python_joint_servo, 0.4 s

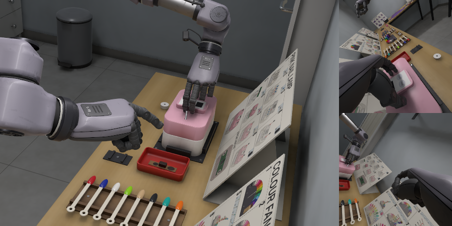R joints -34 23 127 66 -38 -53, 329 -200 293, 35 33 -88, 64 60 48, 0, tips 32 78 95, 26 110 122, 5 41 64, -11 37 59, -27 36 54. L joints -3 18 82 55 -83 -97, 328 296 118, -1 0 -100, -2 100 0, 68, tips 15 -6 124, 24 -89 126, 5 -89 125, -11 -40 66, -27 -38 59. Torso joints 700. Base. Camera 540 -787 759, -21 82 -53, 95 30 10
right.servo_j([-0.588, 0.408, 2.215, 1.149, -0.659, -0.921])
right.gripper.move(0.000)
right.move_thumb(0.032, 0.078, 0.095)
right.move_index(0.026, 0.110, 0.122)
right.move_middle(0.005, 0.041, 0.064)
right.move_ring(-0.011, 0.037, 0.059)
right.move_little(-0.027, 0.036, 0.054)
left.servo_j([-0.052, 0.312, 1.437, 0.965, -1.448, -1.690])
left.gripper.move(0.068)
left.move_thumb(0.015, -0.006, 0.124)
left.move_index(0.024, -0.089, 0.126)
left.move_middle(0.005, -0.089, 0.125)
left.move_ring(-0.011, -0.040, 0.066)
left.move_little(-0.027, -0.038, 0.059)
torso.move(0.700)
base.move(0.000, 0.000, 0.000)

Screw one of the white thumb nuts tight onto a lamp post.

right.move_thumb(0.032, 0.079, 0.095)
right.move_index(0.027, 0.110, 0.122)
right.move_ring(-0.011, 0.037, 0.058)
left.servo_j([-0.057, 0.316, 1.453, 0.968, -1.454, -1.679])
left.move_middle(0.005, -0.088, 0.125)
left.move_ring(-0.011, -0.040, 0.065)
